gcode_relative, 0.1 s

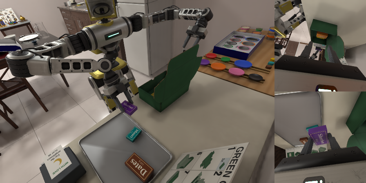R 443 -200 131, 45 6 -89, -14 99 0, 49. L 403 338 218, 0 -71 -70, 100 -1 0, 50. Base. Camera 864 -435 604, -62 45 -64, 65 75 -10

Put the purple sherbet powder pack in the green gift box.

T1 G91 G1 X-7.9 Y22.2 Z0.4 A-0.3 B-0.2 C-1.8 S44.4
